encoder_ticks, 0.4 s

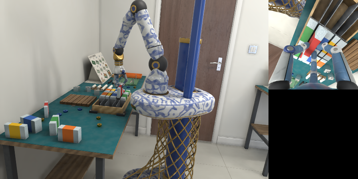R joints 48 20 -22 132 9 34 -42, 173 -298 946, -6 4 -100, 83 -56 -7, 21, tips 0 -20 147, 14 11 146, -14 11 146. Torso joints 591. Base. Camera 732 1012 1342, -44 -85 -28, -89 45 5
2591,2273,1798,3544,2151,2435,1565,21,0,-20,147,14,11,146,-14,11,146,591,0,0,2048

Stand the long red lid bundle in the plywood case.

2608,2305,1814,3551,2173,2398,1545,6,0,-10,143,9,4,142,-9,5,143,590,0,0,2048
